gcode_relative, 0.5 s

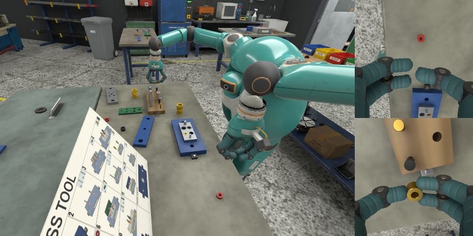R 465 -337 74, 0 0 -100, 98 -19 0, 10, tips 0 -16 129, 12 11 130, -12 12 131. L 311 420 177, 0 -1 -100, 100 0 0, 3, tips 0 11 129, 12 -10 131, -12 -10 131. Base. Camera 552 735 553, -17 -80 -57, -98 19 3

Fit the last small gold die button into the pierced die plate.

T1 G91 G1 X-26.2 Y113.7 Z23.6 A-0.3 B-0.3 C-1.5 S0.0
T2 G91 G1 X0.0 Y0.0 Z0.0 A0.0 B0.0 C0.0 S3.5
